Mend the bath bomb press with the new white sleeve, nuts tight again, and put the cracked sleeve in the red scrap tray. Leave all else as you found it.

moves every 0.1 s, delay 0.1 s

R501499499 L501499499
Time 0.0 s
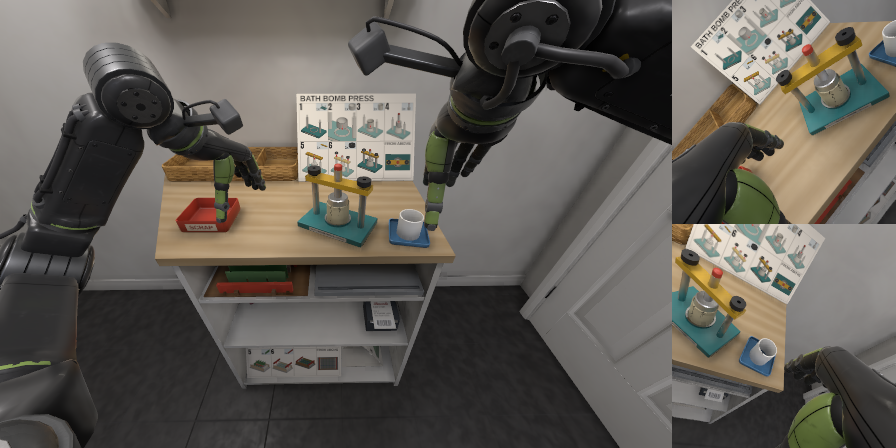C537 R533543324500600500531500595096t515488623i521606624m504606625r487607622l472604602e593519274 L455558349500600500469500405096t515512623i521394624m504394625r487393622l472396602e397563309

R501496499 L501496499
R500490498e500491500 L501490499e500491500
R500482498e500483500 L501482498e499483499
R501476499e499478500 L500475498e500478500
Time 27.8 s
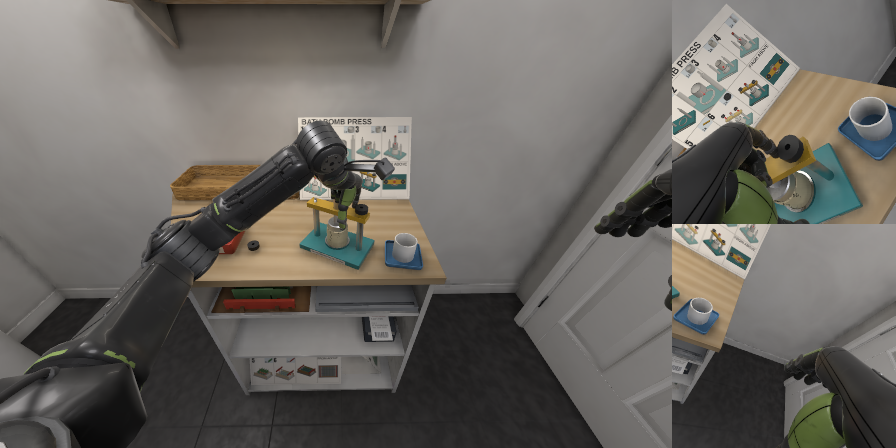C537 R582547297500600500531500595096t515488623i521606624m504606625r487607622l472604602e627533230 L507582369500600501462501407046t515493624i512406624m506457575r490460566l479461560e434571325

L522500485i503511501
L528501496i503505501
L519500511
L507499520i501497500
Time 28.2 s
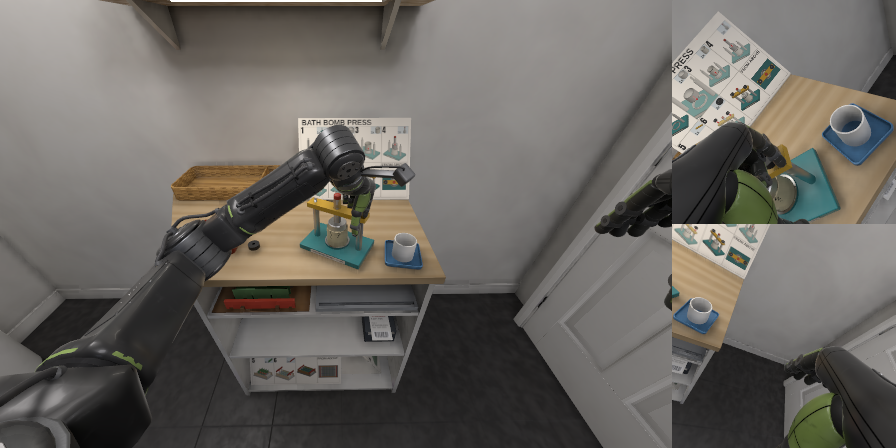C537 R582547298500600500531500595096t515488623i521606624m504606625r487607622l472604602e627533231 L515583366500600501462500408040t515493624i515419626m506457575r490460566l479461560e438572327

L492499520i500495500
L481499515i499492499
L474499505i497493499
L473499493i497501499
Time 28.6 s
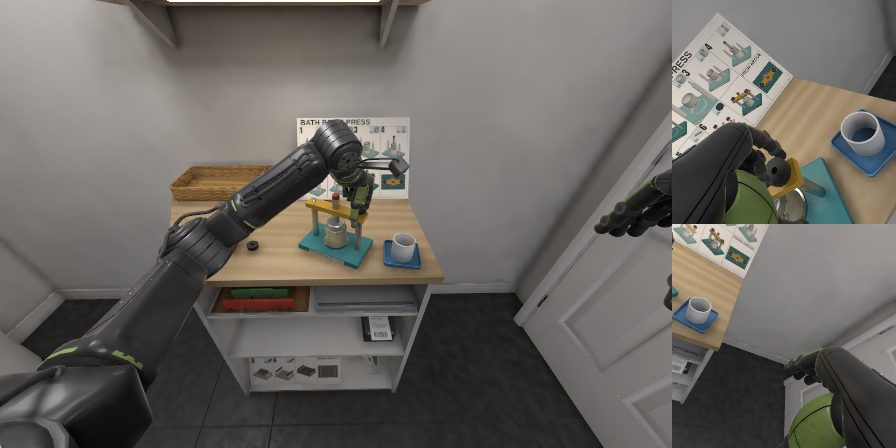C537 R582547298500600500531500595096t515488623i521606624m504606625r487607622l472604602e626533230 L512583373500600500460500408045t515493624i518408625m506457575r490460566l479461560e439570327

L483499481i497508501
L496498474i499513501
L511498475i502515502
L523498483i503514502e515497503
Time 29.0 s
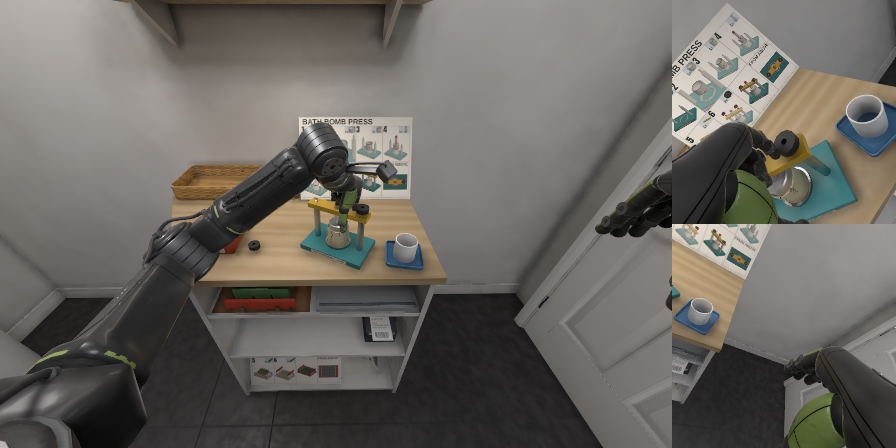C537 R582546297500600500531500595096t515488623i521606624m504606625r487607622l472604602e628533229 L507582366500600501463501407045t515493624i512409624m506457575r490460566l479461560e435572325

L529499498i503507501
L520498514i501499500
L505498520i501495500
L491498520i500495500
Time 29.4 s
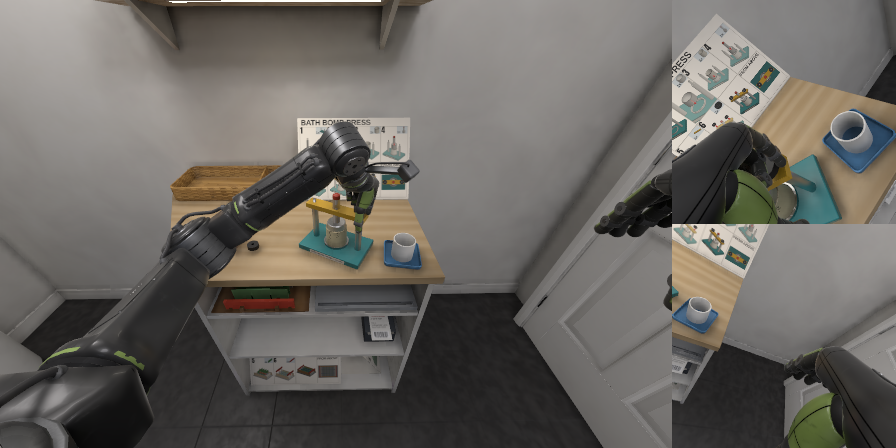C537 R582547298500600500531500595096t515488623i521606624m504606625r487607622l472604602e626533230 L516582368499600500462500408040t515493624i515418625m506457575r490460566l479461560e440570327

L479498513i499496500
L473499503i498497499
L475500490i497503500
L483499479i498509500
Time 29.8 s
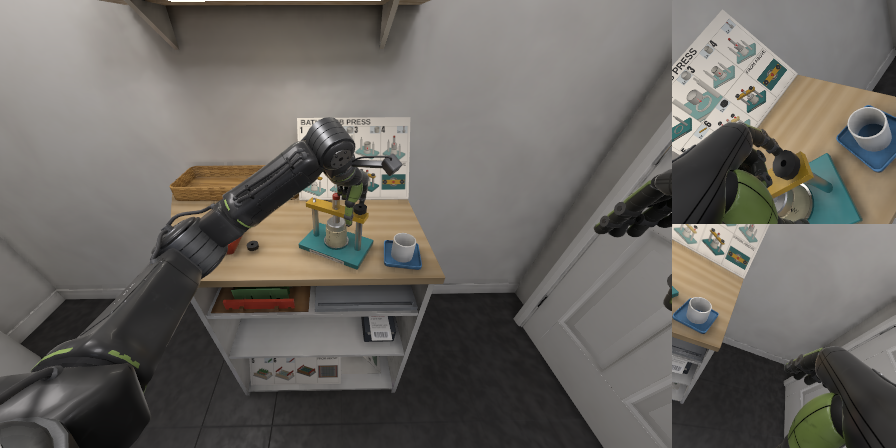C537 R582547298500600500531500595096t515488623i521606624m504606625r487607622l472604602e626533230 L509582372500600501461501408047t515493624i515404624m506457575r490460566l479461560e437570326

L498498475i500513501
L513499477i503514502
L524500487i503510501
L528501500i503504501
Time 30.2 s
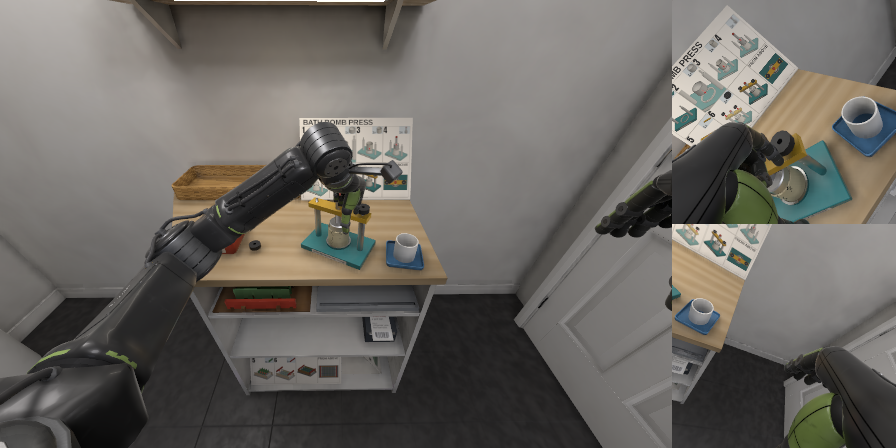C537 R582546298500600500531500595096t515488623i521606624m504606625r487607622l472604602e628533230 L510582365500600501462501407040t515493624i514418625m506457575r490460566l479461560e436572326

L517500514i502500500
L503499520i501497500
L488498518i500495500
L477498512i498492500
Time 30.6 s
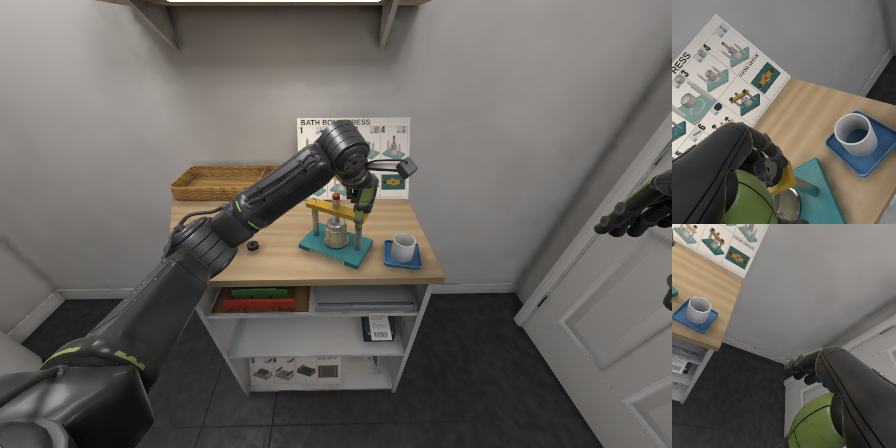C537 R582547298500600500531500595096t515488623i521606624m504606625r487607622l472604602e626533230 L515582370500600500461500408039t515493624i517420626m506457575r490460566l479461560e441570327

L472499501i497496500e478501497
L476500487i497504500e477503496
L489500477i499507500
L503499474i501508500
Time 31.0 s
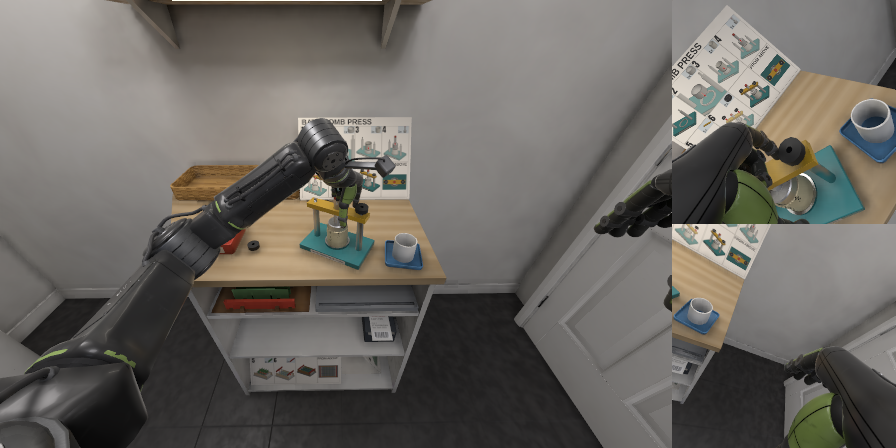C537 R582547298500600500531500595096t515488623i521606624m504606625r487607622l472604602e627533230 L507582370500600501462501408045t515493624i513408625m506457575r490460566l479461560e435570326

L516500481i502506501
L524501491i502502501
L522500505i502499501
L514499516i501498500
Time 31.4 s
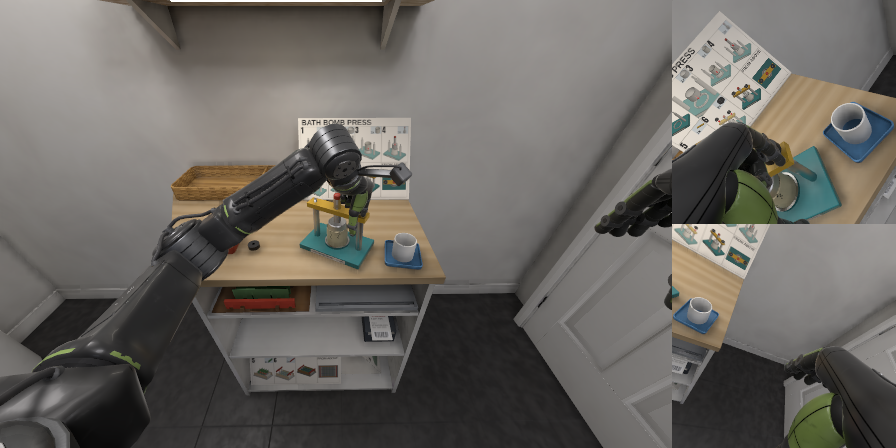C537 R582547298500600500531500595096t515488623i521606624m504606625r487607622l472604602e627533231 L514582365500600501461501408041t515493624i515417626m506457575r490460566l479461560e437571327

L500499520i500497500
L490499520
L491498523i499498499
L499498524
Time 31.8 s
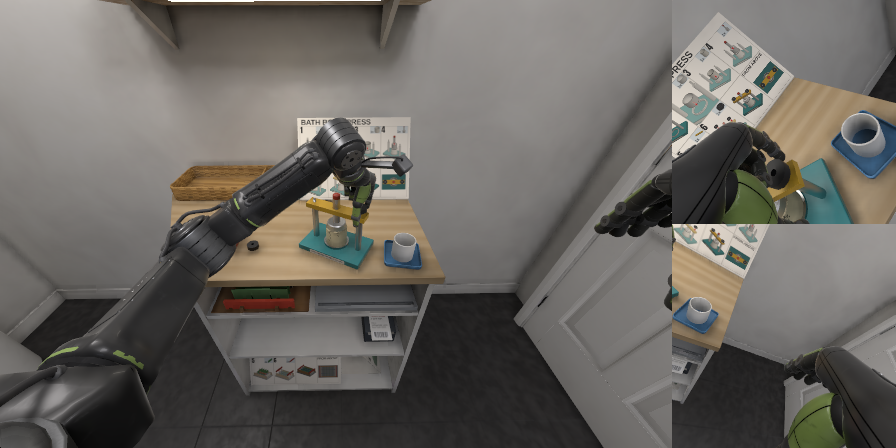C537 R582547298500600500531500595096t515488623i521606624m504606625r487607622l472604602e627533230 L514582373500600500461500408043t515493624i516412626m506457575r490460566l479461560e441570327

L503498515
hold
hold
hold
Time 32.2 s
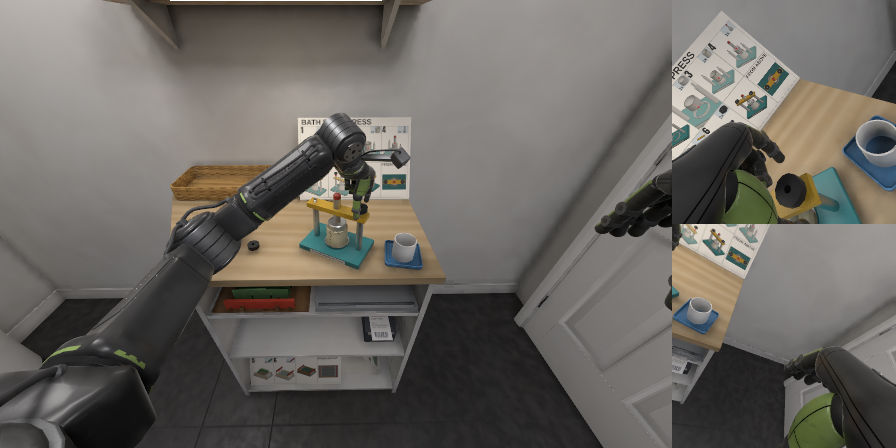C537 R582547298500600500531500595096t515488623i521606624m504606625r487607622l472604602e627533230 L515582379500600500461500408043t515493624i515413625m506457575r490460566l479461560e443568328

L495500487
L490500478
L483500481i500501501
L479499488
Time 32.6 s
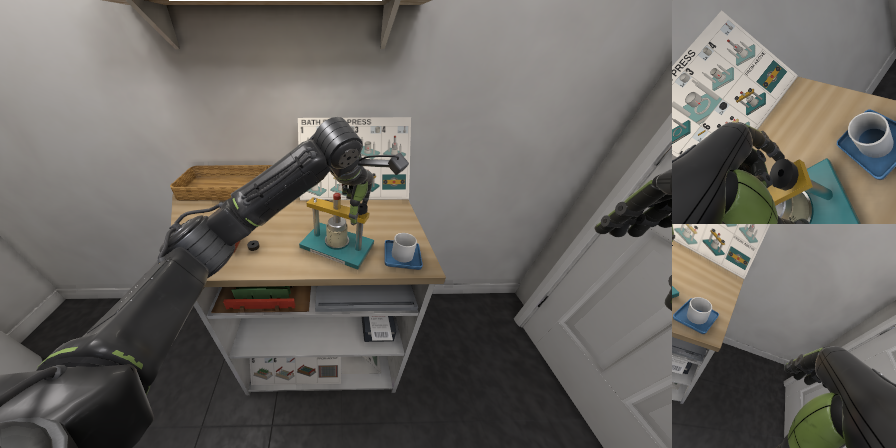C537 R582547298500600500531500595096t515488623i521606624m504606625r487607622l472604602e627533230 L513582373500600501461501408044t515493624i515410625m506457575r490460566l479461560e440570327

L482500485e482501497
L490500477499501500500i501510501
L505500475i503511501
L517500481i503507500
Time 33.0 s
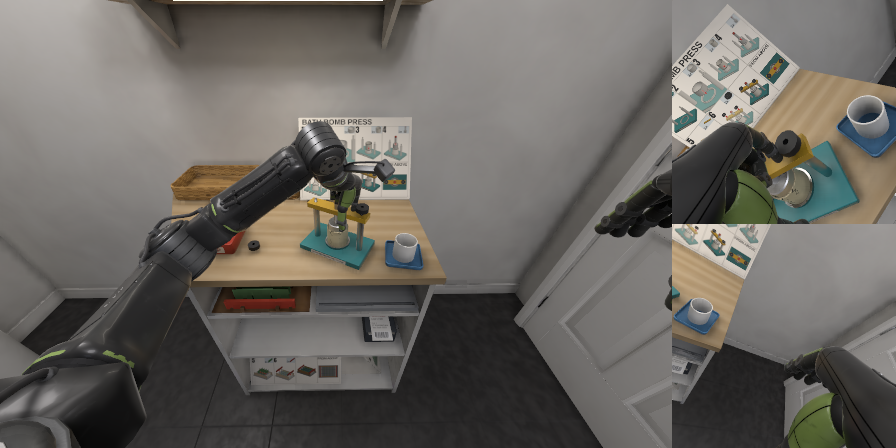C537 R582547298500600500531500595096t515488623i521606624m504606625r487607622l472604602e628533230 L507582367500600501462501408042t515493624i513414625m506457575r490460566l479461560e433571326

L523500494
L522499507i500498500
L513498517i499496500
L501497521
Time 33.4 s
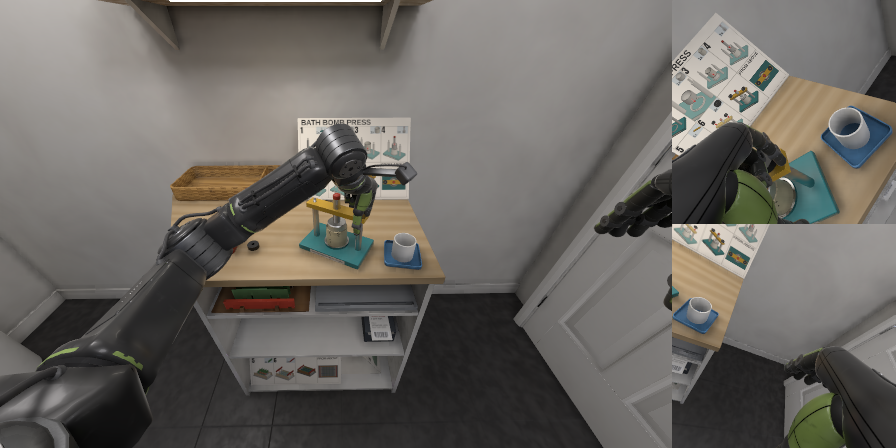C537 R582547298500600500531500595096t515488623i521606624m504606625r487607622l472604602e627533230 L515582366500600500461500408041t515493624i516416625m506457575r490460566l479461560e439571327

L488497517
L479498510i499499500
L475499499i499503500
L478499486i499507501
